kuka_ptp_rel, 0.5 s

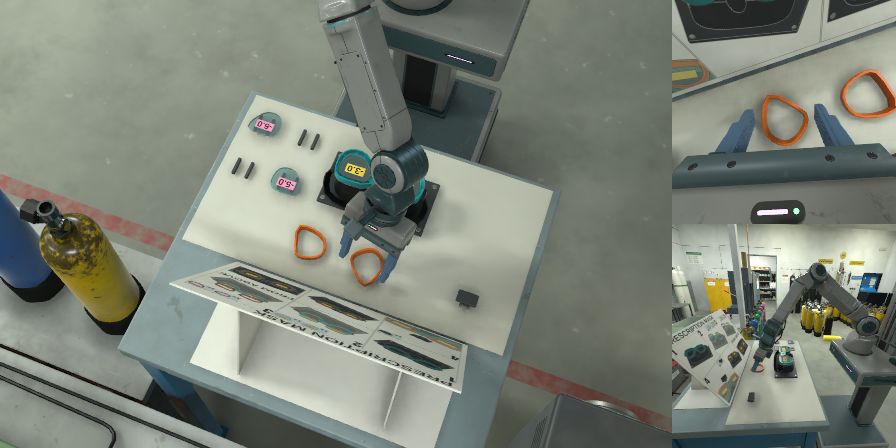R joints 15 48 42 100 107 -41 82, 653 114 27, 37 -9 -92, -22 -97 0, 71. Torso joints 516. Camera 1158 271 1288, -40 -16 -90, -37 93 -1

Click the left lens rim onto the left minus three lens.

PTP_REL {A1 -0.39, A2 0.61, A3 -0.49, A4 -0.20, A5 -0.62, A6 0.27, A7 0.54}
